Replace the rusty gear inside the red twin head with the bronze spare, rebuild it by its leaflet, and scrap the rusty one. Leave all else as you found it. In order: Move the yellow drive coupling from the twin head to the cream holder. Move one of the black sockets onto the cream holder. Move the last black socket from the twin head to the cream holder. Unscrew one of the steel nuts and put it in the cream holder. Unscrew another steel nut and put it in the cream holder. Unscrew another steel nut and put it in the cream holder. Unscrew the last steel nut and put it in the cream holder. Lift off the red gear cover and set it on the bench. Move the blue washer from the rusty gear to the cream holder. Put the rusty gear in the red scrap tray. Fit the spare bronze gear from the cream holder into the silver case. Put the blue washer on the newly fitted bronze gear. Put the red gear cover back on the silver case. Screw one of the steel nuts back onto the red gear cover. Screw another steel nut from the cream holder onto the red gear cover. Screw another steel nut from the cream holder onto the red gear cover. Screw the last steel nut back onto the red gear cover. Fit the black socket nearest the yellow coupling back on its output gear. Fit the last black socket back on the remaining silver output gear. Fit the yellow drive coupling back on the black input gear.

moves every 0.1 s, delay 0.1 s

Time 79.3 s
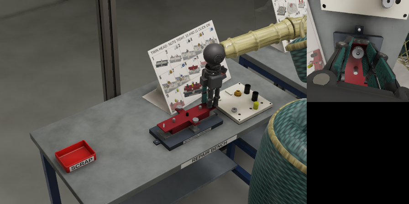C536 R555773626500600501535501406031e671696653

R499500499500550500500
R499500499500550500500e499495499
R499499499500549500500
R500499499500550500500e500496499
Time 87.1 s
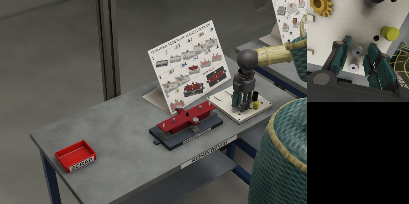C536 R591784637500600501561501421038e711713643

R493462495500521500500
R487468490500533500500
R480476485500541500500e479485508
R475484482500543500500
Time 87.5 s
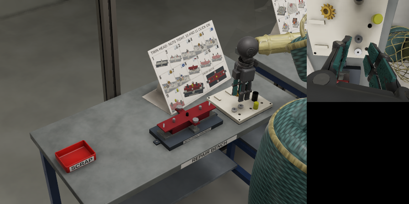C536 R588769634499600501534501406038e709707643

R472492479500543500500
R471496477500543500500
R470499476500543500500e463483510
R469499477500542500500e461484509
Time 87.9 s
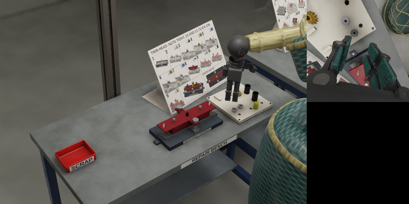C536 R576765625500600501469501405038e695699648

R469500477500542501500e460481506
R469500477500543501500e461481505
R470499476500543501500e460483503
R469499476500543501500e458481501
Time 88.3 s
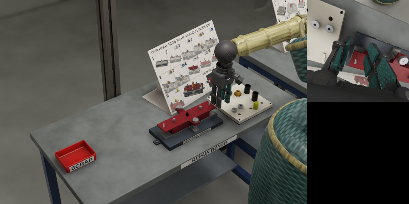C536 R563765615500600501418501443038e677691651

R468500477500544501500e459481500
R468500477500545501500e458482498
R469501476500545501500e459482496
R471503477500542501500e461483495
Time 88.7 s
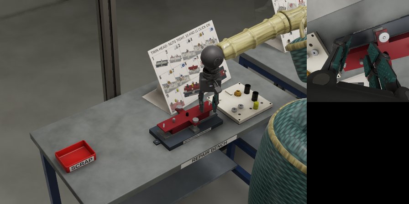C536 R549765605500600501400500506038e658682651

R477507482500535501500e467488495
R484512487500526501500e476495497
R492518494499514501500e486504501
R498519498e494508503
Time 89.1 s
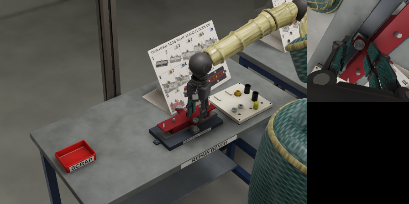C536 R539768597500600502417499556038e642677649

R500511500
hold
hold
hold
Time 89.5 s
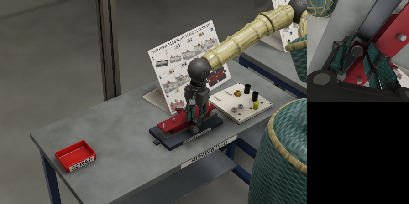C536 R538773597500600501419499559038e641679650

R500501500500500500462
hold
R501500500
hold
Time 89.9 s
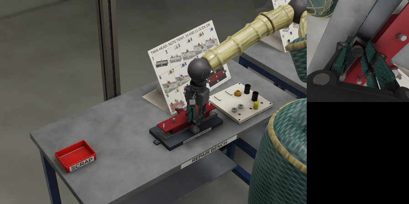C536 R539773597500600500419499559021e641679650

R500499500501494500500
R500499501501475500500e500506502
R500499501500457500500
R500499501500450499500e501510504
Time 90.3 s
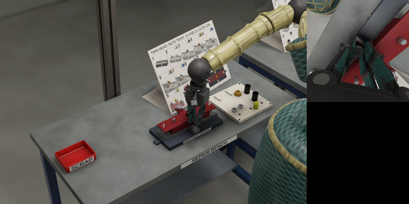C536 R539773597500600501411499545020e641680650

R500499501500450499500e501513505
R500499501500450499500
R500499501500449499500e500509503
R501499501500449499500
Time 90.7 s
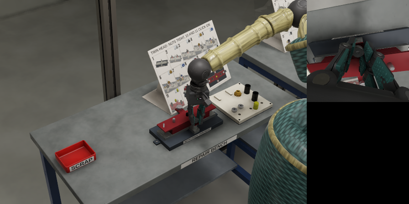C536 R538773597500600501404500471020e641685652

R501500501500450499500e501509503
R501500501500450499500e500510503
R501500501500450499500e500510503
R501500501500450499500
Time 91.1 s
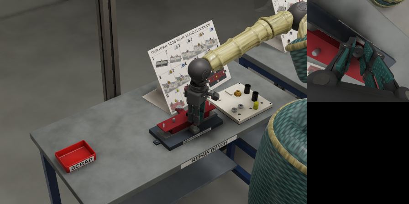C536 R538773597499600501451500413020e642689653

R501500501500449499500e500508502
R501500501500450499500e500510503
R501500501500450499500
R501500501500450499500e500507502
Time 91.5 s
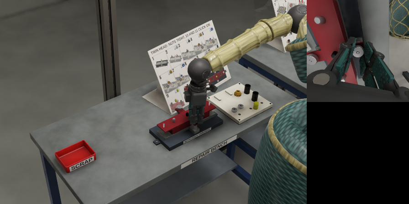C536 R538773597499600500524501403020e642693654

R501500501500450499500e502510503
R500500501500449499500
R500500501500449499500e499507502
R500500501500450499500
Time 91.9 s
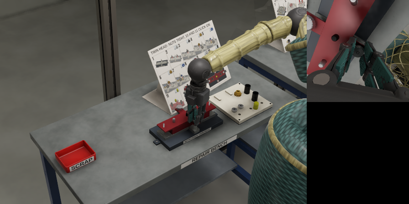C536 R538773597499600501585501447020e642695655

R500500501500450499500e500508502
R501500501500450499500
R501500501500450499500e501507502
R500500501500450499500
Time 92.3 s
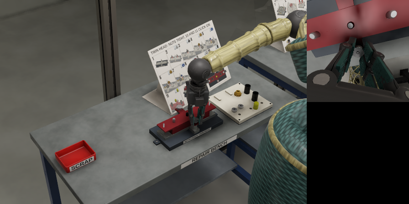C536 R538773597499600500598501520020e643699656

R500500501500449499500e500507502
R500500501500450499500
R500500501500450499500e500508502
R500500501500450499500
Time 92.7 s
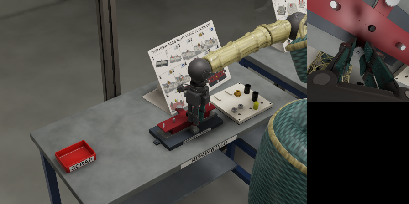C536 R538773597499600500557500582020e643701657

R501500501500450499500e500505501
R501500501500463500500
R501500501501483500500
hold
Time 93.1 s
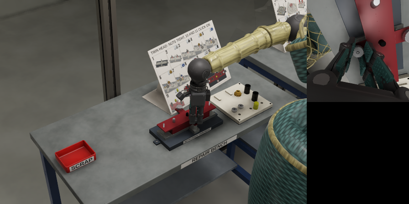C536 R538773597499600500493500600020e643704657

hold
R501501501501501500511
hold
hold
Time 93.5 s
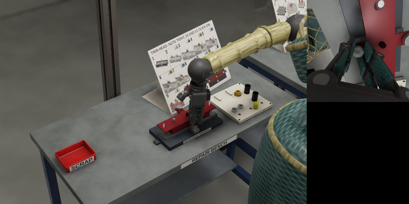C536 R538773597499600501489499599021e643704657

R499499500500500500500
R499499499500504499500
R500500499500523500500e498498499
R500500499500541500500e500498500
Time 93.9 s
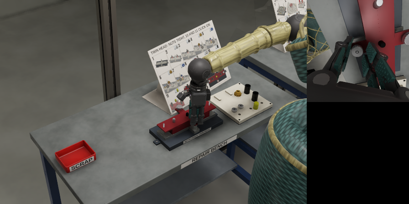C536 R539773597500600501492499600031e643703657

R500500500500549500500
R499500500501550500500e499494499
R499499499501550501500
R500499499500550501500e500494498
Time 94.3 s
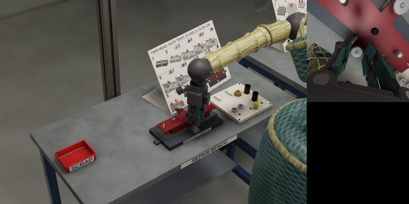C536 R539773597500600501557499582031e643702657

R500499500500550500500e499496499
R500500500500550500500
R500500499500550500500e499493498
R500499499501550500500e500494499
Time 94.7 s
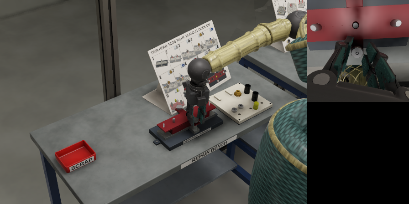C536 R538773597500600501598500520031e643699656

R500500500501550500500
R499500500500550501500e501495499
R499499499500550501500
R500500500500551500500e499493498
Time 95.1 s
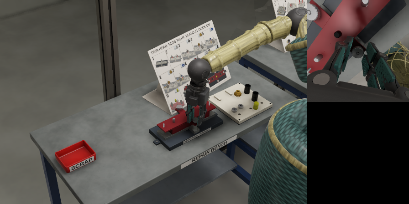C536 R538773597500600501585501448031e642696655

R500500500500550500500e499493498
R500500499500550500500e500493498
R500499499501550500500e499492498
R500499500501550500500
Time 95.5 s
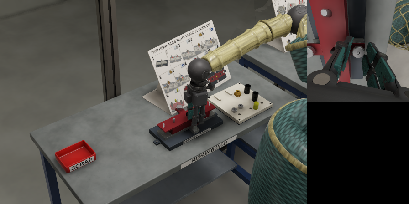C536 R538773597500600501525501403031e642693654

R500499500500550501500e500491497
R500500499500550501500e500494498
R500500500500550500500
R499500500500550500500e499493498
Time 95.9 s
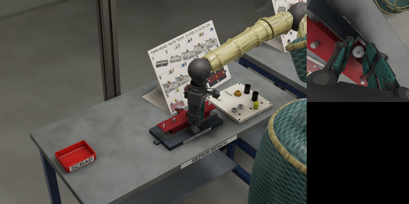C536 R539773597500600501451501413031e642689653

R499499499500550500500
R500500499500547500500e499491497
R500499500500531500500
hold
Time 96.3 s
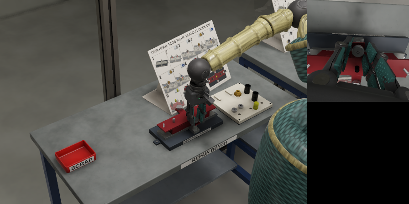C536 R538773597500600501405500469031e641685652

hold
hold
R500500499500500500469
hold
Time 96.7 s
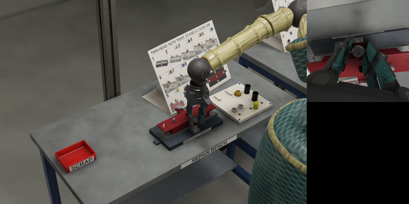C536 R539773597500600500402500479031e641684652

hold
hold
R500500500500490500500
R500500500500470500500e502507503
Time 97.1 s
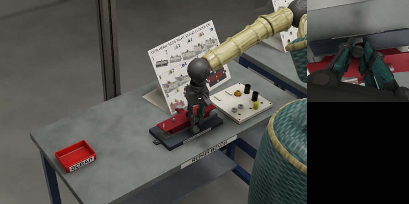C536 R538773597500600500403500477020e641684652

R501500501500456500500e503511504
R500500500500451500500e502510504
R501500501500450500500e502510503
R501500501500450500500e503509503
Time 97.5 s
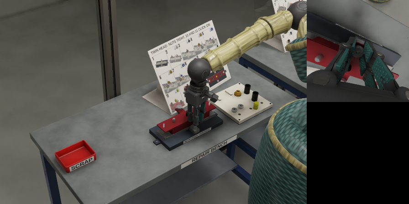C536 R538773597500600501437500423020e642688653

R501500501500450500500e503509503
R501500501500450500500e502510503
R501500501500450499500
R501500501500450499500e502508503
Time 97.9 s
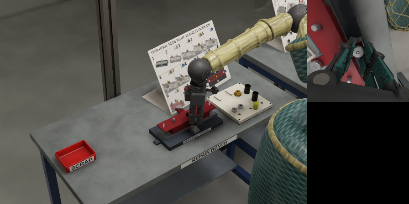C536 R538773597499600501508501400020e642692654

R501500501500450499500
R501500501500450499500e502508503
R501500501500450499500
R500500501500450499500e499508502
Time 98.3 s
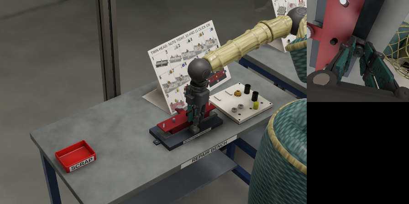C536 R538773597499600501574501433020e642695655

R500500501500450499500
R500500501500450499500e500508502
R500500501500450499500
R501500501500450499500e500509502
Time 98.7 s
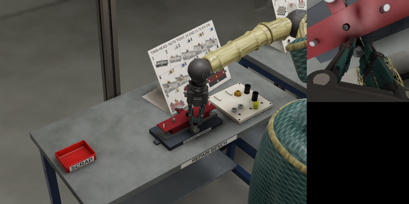C536 R538773597499600501600501503020e643698656

R501500501500450499500
R500500501500450499500e499505501
R500500501500449499500e498508501
R500500501500449499500
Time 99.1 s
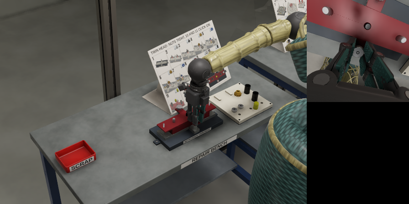C536 R538773597499600501570500571020e643701656

R500500501500450499500e499505501
R501501501500450499500
R501501501500457499500e500505501
R501501501501476499500
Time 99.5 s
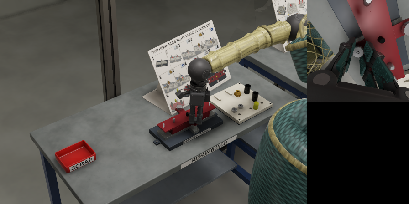C536 R538773597499600500503500600020e643703657

R500501501501492500500
R501501501
hold
R501501501501501499511
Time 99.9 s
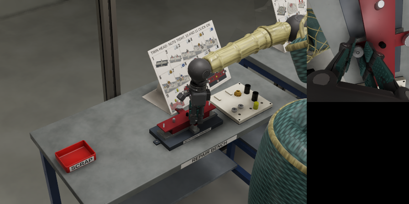C536 R538773597499600500489499599020e643704657

hold
hold
R500499500500500500500
R499499499500506500500
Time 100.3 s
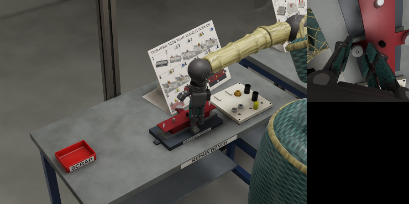C536 R539773597500600501489499599031e643704657

R499500499500525500500e499500500
R500500499500543501500
R500500500501549501500e501493499
R500499500501550500500e499495499
